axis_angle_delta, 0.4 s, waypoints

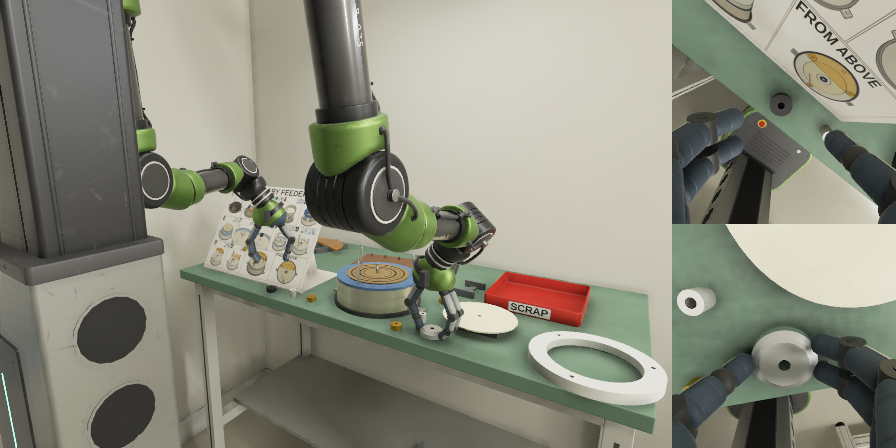R 476 -200 22, -1 -2 -100, -12 -99 2, 42, tips 0 -31 145, 12 28 146, -12 29 146. L 469 264 103, 0 -1 -100, 59 -81 0, 60, tips 0 39 146, 12 -38 147, -12 -38 147. Base. Camera -277 -501 409, 79 58 -20, 59 -81 -1

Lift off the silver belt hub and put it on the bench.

right position: -0.1 0.1 -0.6; rotation: -0.55 -0.80 0.26 0.1; gripper: 2.7; thumb: 0.0 0.9 -0.1; index: 0.0 -0.7 -0.1; middle: 0.0 -0.9 -0.2
left position: -0.1 0.0 0.0; gripper: 6.1; thumb: 0.0 0.0 0.0; index: 0.0 0.0 0.0; middle: 0.0 0.0 0.0
base: 0.0 0.0 0.0
